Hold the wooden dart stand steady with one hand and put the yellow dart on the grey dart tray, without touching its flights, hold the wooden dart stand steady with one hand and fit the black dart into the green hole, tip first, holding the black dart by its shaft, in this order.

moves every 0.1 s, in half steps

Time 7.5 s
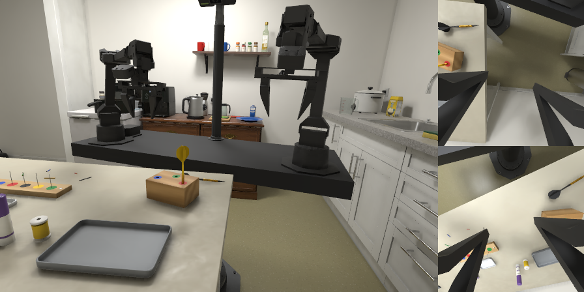C515 R435528434499600502595502469066 L538518386501600502595500469066

R502478499495500496460 L499486498497500502466
R501478494490494493500 L491488502491500504500
R502476486482482486500 L479492506480498507500
R505476474474468479500 L458502511467498510500
R508474464464456472500 L436508521455498514500
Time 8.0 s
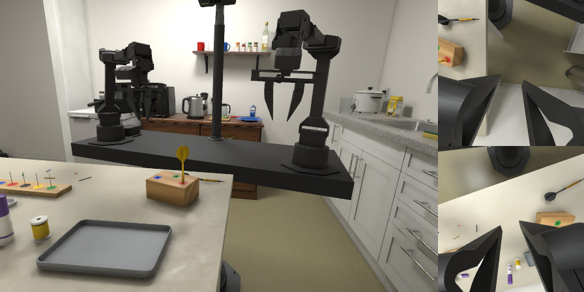C515 R437529432504600496598495481026 L535520386500600493596498471032

R511476452458448467500 L417520522451498514500
R516482441454444465500 L404532522452498513500
R520492433455444464500 L400538523457500512500
R520506427456444465500 L399534525460500513500
R524512425458444464500 L399534528461502512500
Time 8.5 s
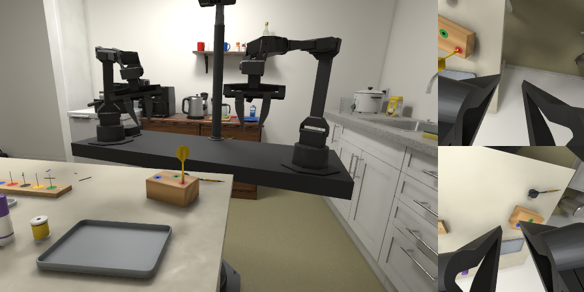C515 R441533421531593479593475525026 L516528390494593465597497475032

R527510422458444464500 L399538528461502512500
R532508419458446464500 L395536526462502513500
R534502415455448464500 L388532524462502513500
R532496416455448464500 L386530521462500513500
R532494419455446464500 L389534518462500513500
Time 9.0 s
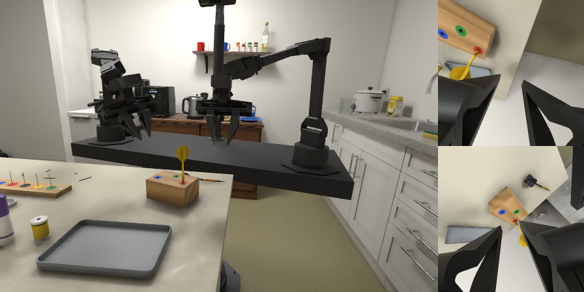C515 R447538407559576475567470568026 L497537395489582444598498478032

R528494424457444462500 L391532514461500514500
R526496428457444462500 L394532512458500514500
R525498436457444462500 L403528507457498512500
R522500443458444464500 L414524505458498511500
R520502457462450466500 L429516498463500510500
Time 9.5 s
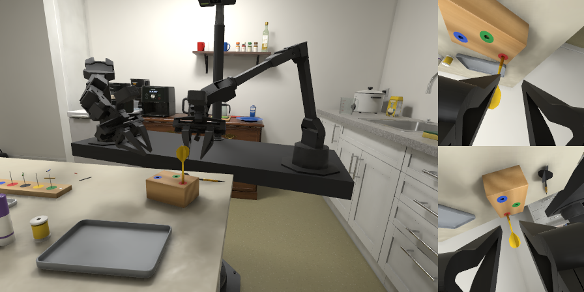C515 R452542396581557485532480593026 L481546397487566426598499482032

R516502468467456472500 L444510492469500508500
R514500479473468478500 L462504483476500508500
R518498487481478484500 L476498475485498506500
R517492492487488490500 L485490476490498507500
hold
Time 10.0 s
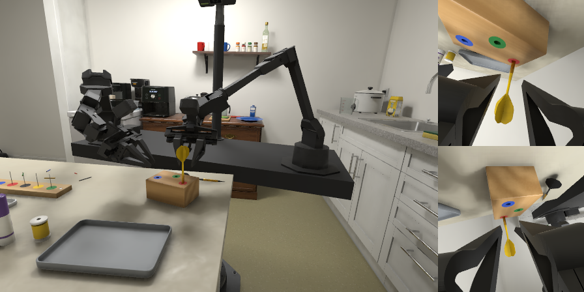C515 R455549393589545497508491599026 L475551395486555418598498482032

L492482483
hold
hold
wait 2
R522482499494496495500 L495494486498500504500
R533492500495494494500 L497506480500502503500
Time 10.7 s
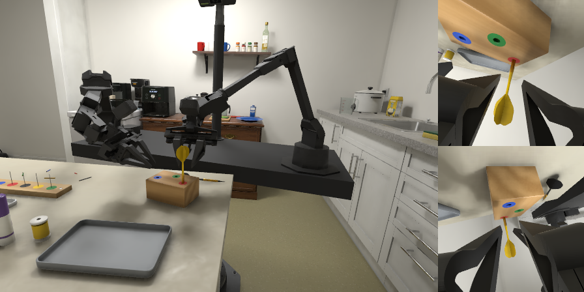C515 R455549392589545497508492599026 L475551394486555417598498483032

R538502501 L495514474
R540506503495494494500 L493514470500504503500
R528508504496496495500 L491510472500502503500
R515514504498498497500 L488500474499502506500
R502522503498498501500 L488494477
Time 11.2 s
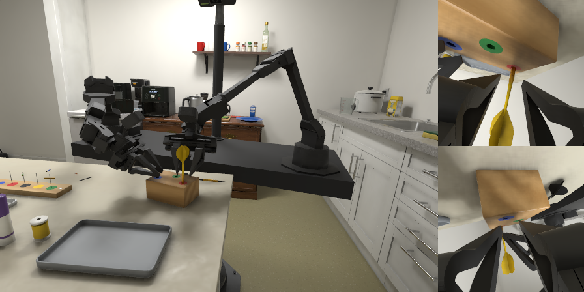C515 R460555393590544500505491599026 L474556390485556418598498481032

R495534504500498507500 L487490480
R494532505 L488486484
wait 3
L493482490
L494482489497500502500
hold
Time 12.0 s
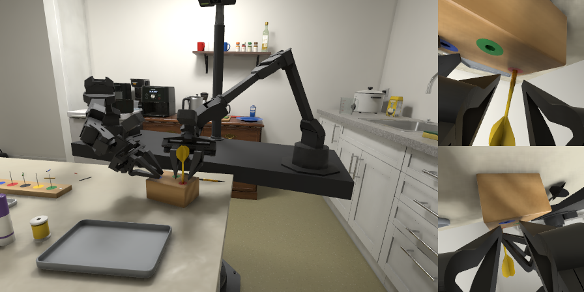C515 R460556393590544500504491599026 L474558388485556419598498480032

hold
hold
L493480490496500505468
hold
hold
hold
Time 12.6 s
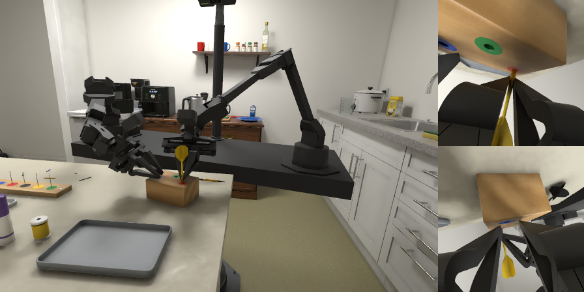C515 R460556393590544500504491599026 L474557388484556418598498480006

L494482492
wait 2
L494452489496498505500
L493424488496498508500
L494400489
L494378489495496514500
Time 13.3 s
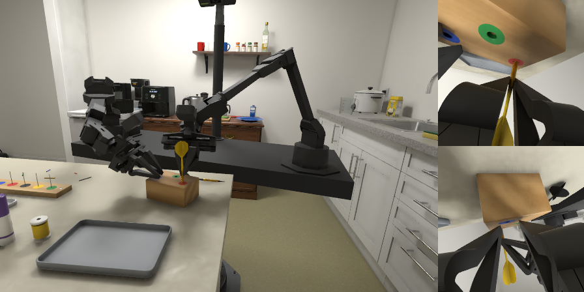C515 R460556393590544500504491599026 L474554388485556418598497480006

L496368488499494518500
L494370485505488524500
L486400471519478536500
L476436458530466547500
L466464445539460556500
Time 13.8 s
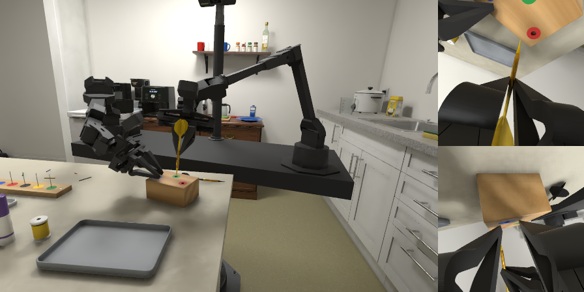C515 R460556393590544500504491599026 L472539385485562423599515493006

L456482435542456559500
L450500427543456560500
L445506419543456560500
L441512412543458560500
L439516408541458562500
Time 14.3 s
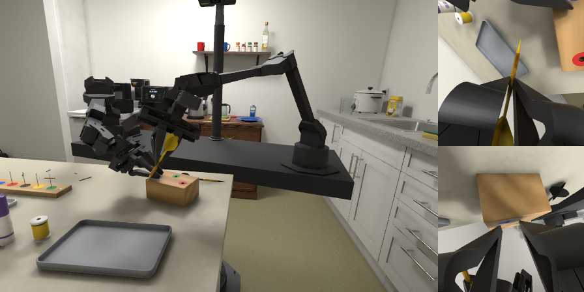C515 R460556393590544500504491599026 L463544371480576439584546529006

L437520410541456562500
L438524414542456563500
L440526420542458563500
L445528426541458562500
L451530434541458562500
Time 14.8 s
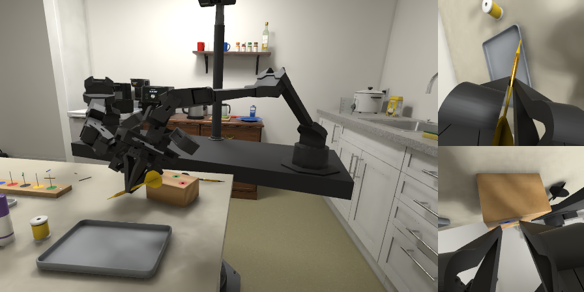C515 R460556393590544500504491599026 L452554356465582454549557566006

L458530444539460558500
L465524456532464553500
L474518465526472545500
L482514476517480532500
L489510486511488522500
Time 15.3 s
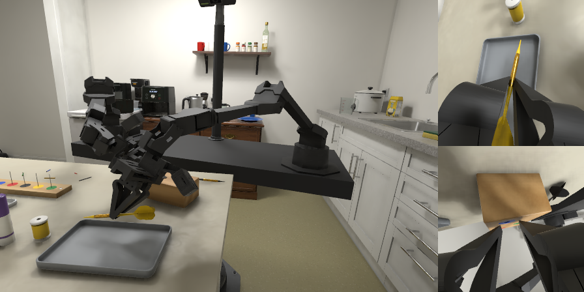C515 R460556393590544500504491599026 L448564350451579463518551584006

L496502491
L499496496
hold
hold
hold
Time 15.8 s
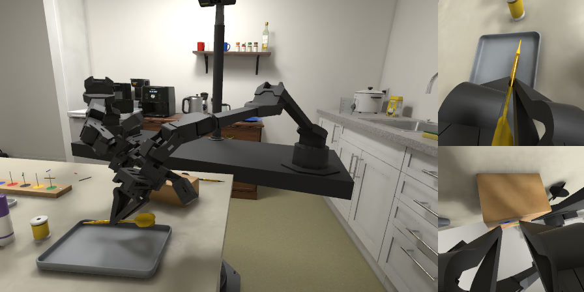C515 R460556393590544500504491599026 L448568350450579464516549586006

hold
hold
L498484484497496502500
L500492480497494500500
L500502480
L500502483
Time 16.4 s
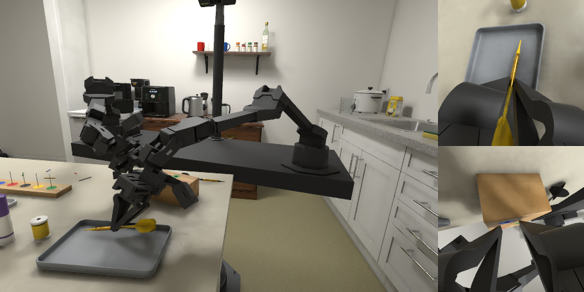C515 R460556393590544500504491599026 L448571350453581464516548586006

L499494486497498502500
hold
hold
hold
L498476487496498505510
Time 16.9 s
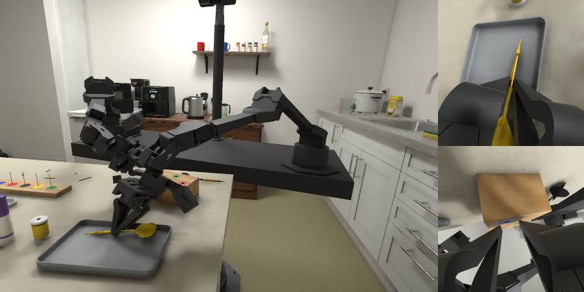C515 R460556393590544500504491599026 L448573349453581464516548586006

L499476488496498505507
L498480491
L498480491
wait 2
L494454499496500505500
L492430509495502506500
L492408519
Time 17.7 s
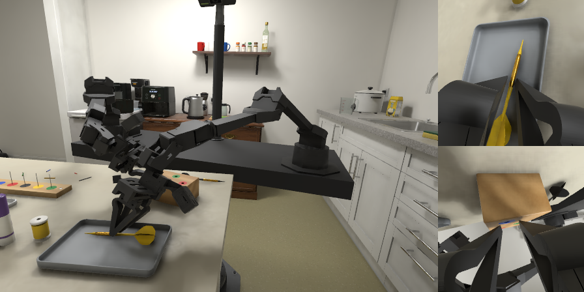C515 R460556393590544500504491599026 L448573349453580463516548586012

L494386532
L502362556
L511354579493508508519
L526368585490528503500
L535394581486548495500
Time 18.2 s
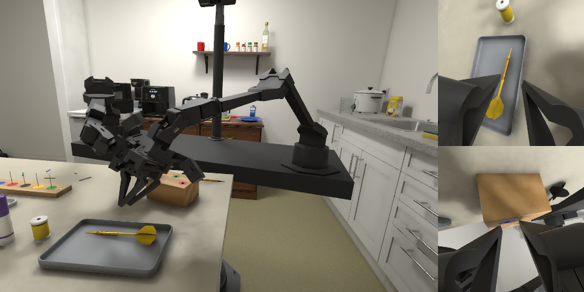C515 R460556393590544500504491599026 L451560360453581465520548585032

L540418567484564489500
L539432558486568488500
L536438555488570487500
L534442555488572487500
L530446563488574487500
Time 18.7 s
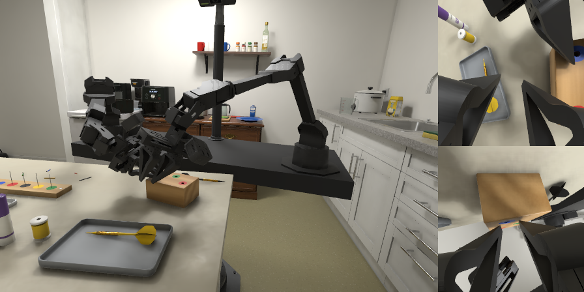C515 R460556393590544500504491599026 L459555374452586483564548560032

L526450571486576485500
L525452574486576485500
L526456575485578486500
L528460577485578486500
L530462573485578486500
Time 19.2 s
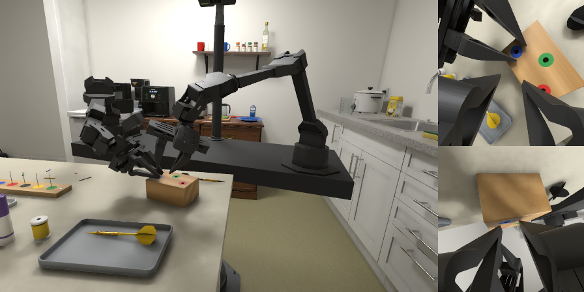C515 R460556393590544500504491599026 L465554387461592501591539514032

L532466569486578485500
L532468569485578484500
L533470570485578484500
L531472572485578486500
L529474568485578486500
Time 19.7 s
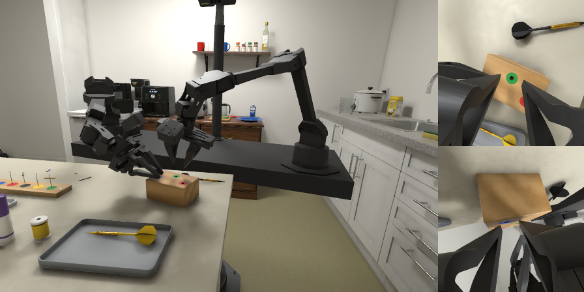C515 R460556393590544500504491599026 L472556400479597511589524462032

L528476564485578486500
L527486560485578484500
L526496558487580482500
L522502556487580482500
L520506553487580482500
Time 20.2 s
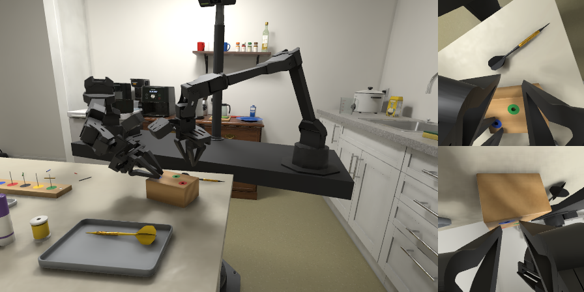C515 R460556393590544500504491599026 L478559412499599511558509419032

L518506547487578482500
L516508538487576482500
L514510532488570484500
L510514527489560486500
L506514521493546490500
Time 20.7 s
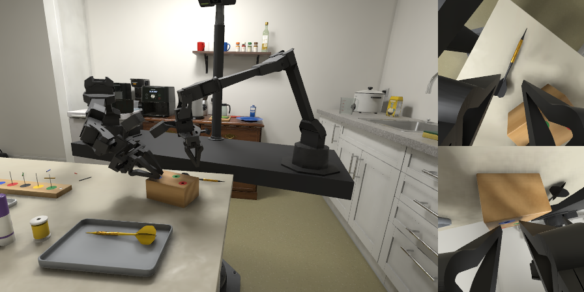C515 R460556393590544500504491599026 L482562419514599500512498401032

L499512516494532495500
L496506508
L495500504497510500500
hold
hold
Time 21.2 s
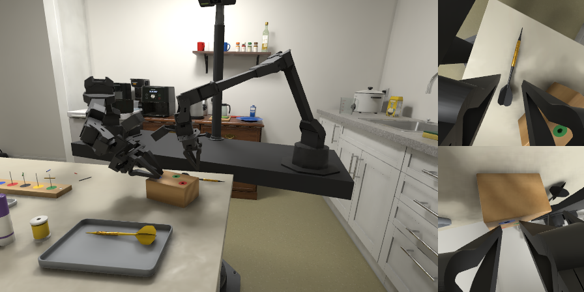C515 R460556393590544500504491599026 L482565421517598496499496400032

hold
hold
hold
L495512504497500502490
L495532504
L498546504498500501500
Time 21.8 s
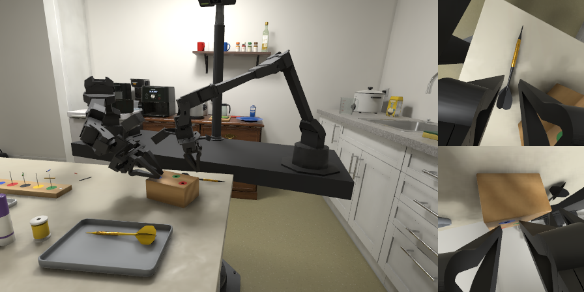C515 R460556393590544500504491599026 L482568421518598495499495400022

L498546504
L498538504
L498528504
hold
L495504504
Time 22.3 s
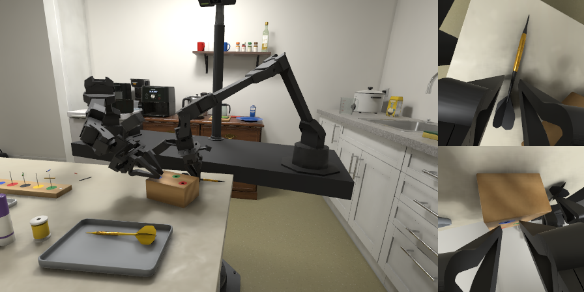C515 R460556393590544500504491599026 L483576421518598495498495400022

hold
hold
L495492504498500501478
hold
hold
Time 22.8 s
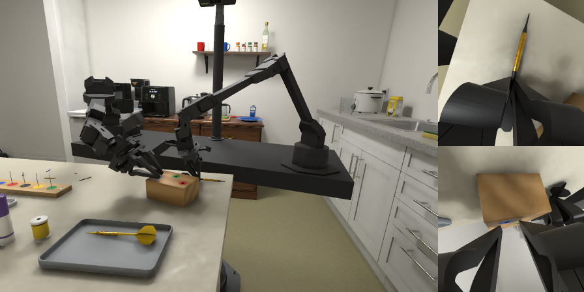C515 R460556393590544500504491599026 L483576421519598495498495400004

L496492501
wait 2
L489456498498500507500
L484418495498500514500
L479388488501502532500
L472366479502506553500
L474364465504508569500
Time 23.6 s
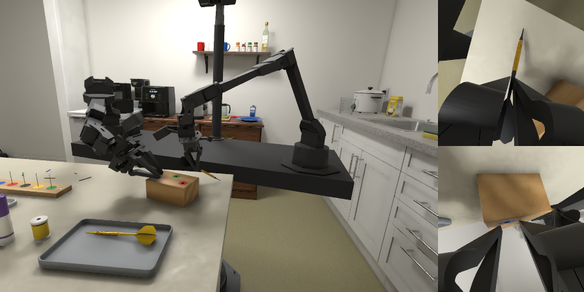C515 R460556393590544500504491599026 L481565421505600496496496400005

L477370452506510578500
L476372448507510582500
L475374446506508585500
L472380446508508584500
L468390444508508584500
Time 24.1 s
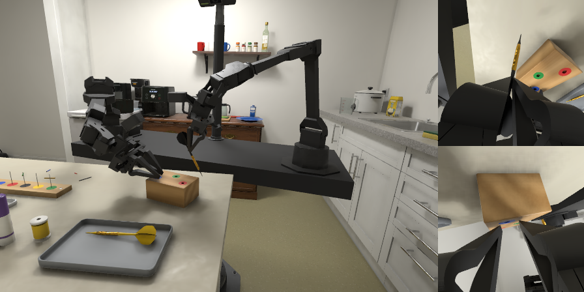C515 R460556393590544500504491599026 L477546412456590504487498401003

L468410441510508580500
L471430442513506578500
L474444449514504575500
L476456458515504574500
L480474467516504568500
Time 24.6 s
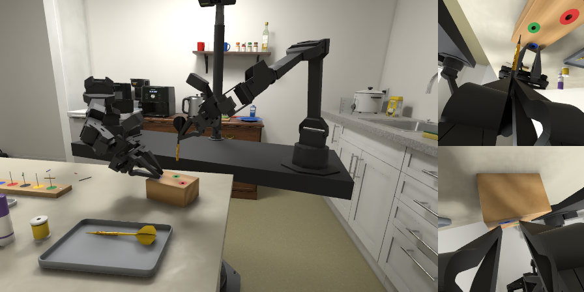C515 R460556393590544500504491599026 L472537403419557515479495402003

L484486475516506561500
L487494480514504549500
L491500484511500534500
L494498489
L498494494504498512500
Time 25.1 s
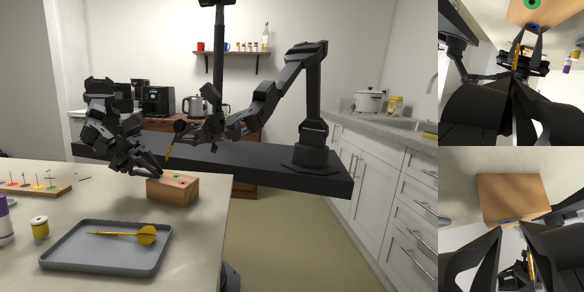C515 R460556393590544500504491599026 L470539400408534520477496403003

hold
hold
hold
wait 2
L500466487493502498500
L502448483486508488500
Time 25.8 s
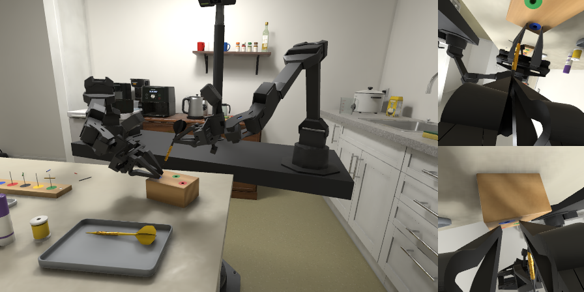C515 R460556393590544500504491599026 L470539400408533521477497403003

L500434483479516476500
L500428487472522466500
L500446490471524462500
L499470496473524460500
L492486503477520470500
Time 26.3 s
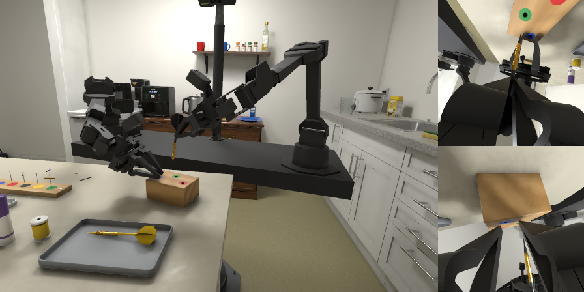C515 R460556393590544500504491599026 L471535398423558527464496407003

L489498506483516480500
hold
L491490502
L492484499
L492482499498500504500
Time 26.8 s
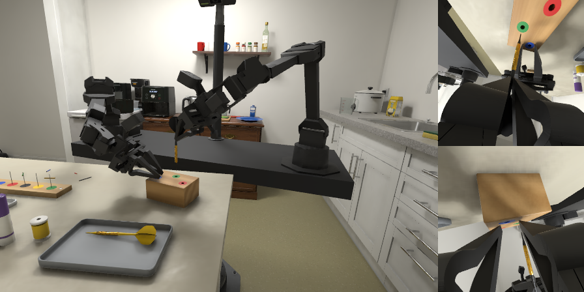C515 R460556393590544500504491599026 L471537399431567528457494410003

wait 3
L491490502497500502500
L490500503
L490506503
L491506504500502503500
hold
